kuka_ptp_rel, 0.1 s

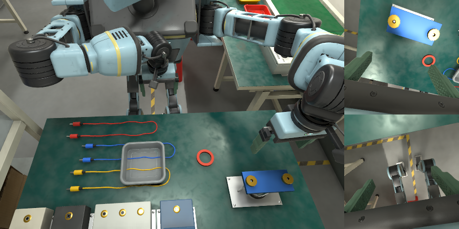R joints 144 6 -93 122 105 -79 115, 306 33 47, 0 1 -100, 0 -100 -1, 110. L joints 148 35 -92 61 101 -108 -151, 630 306 198, 0 0 -100, 2 -100 0, 110. Torso joints 264. Base. Camera 808 14 644, -55 8 -83, 11 99 2

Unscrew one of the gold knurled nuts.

R: PTP_REL {A1 -0.03, A2 0.14, A3 -0.02, A4 0.08, A5 -0.03, A6 0.03, A7 -0.06}
L: PTP_REL {A1 -0.01, A2 -0.14, A3 -0.02, A4 -0.13, A5 -0.01, A6 -0.01, A7 0.01}
SET_base({forward 20.0, left 3.7, turn_left 0.16})
